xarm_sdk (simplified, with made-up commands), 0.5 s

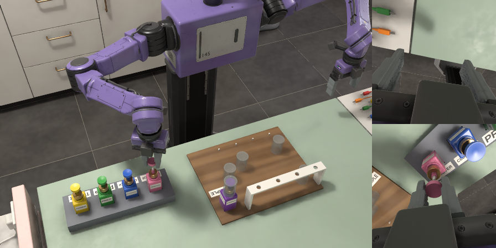R 493 -412 1015, 0 0 -100, -57 -82 0, 25. L 432 339 981, 0 0 -100, 0 -100 0, 94. Base. Camera 1214 -629 1971, -62 28 -73, 41 91 0
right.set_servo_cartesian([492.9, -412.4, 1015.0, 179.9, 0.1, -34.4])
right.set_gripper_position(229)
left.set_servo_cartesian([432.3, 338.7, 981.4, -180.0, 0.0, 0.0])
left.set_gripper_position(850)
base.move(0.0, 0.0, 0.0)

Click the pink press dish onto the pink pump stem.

right.set_servo_cartesian([493.2, -413.5, 996.8, 180.0, -0.4, -34.4])
right.set_gripper_position(3)
left.set_servo_cartesian([432.3, 338.7, 981.3, -180.0, 0.0, 0.0])
base.move(0.0, 0.1, 0.0)
